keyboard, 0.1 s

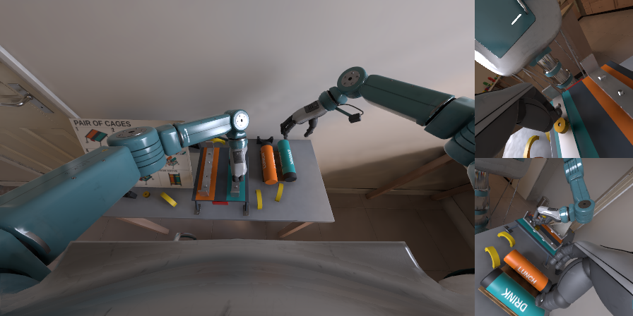R 222 454 399, 0 100 0, -100 0 -1, 64, tips 15 7 124, 24 86 125, 7 86 125. L -2 550 265, 1 100 -2, -18 2 98, 0, tips 26 -56 117, 17 -53 124, 7 -44 62. Base. Head 0 57. Camera 1447, 0 84 54, 100 0 0

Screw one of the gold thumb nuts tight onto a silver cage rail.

R> x1 L> thumb 2 0 -2 index -2 -1 1
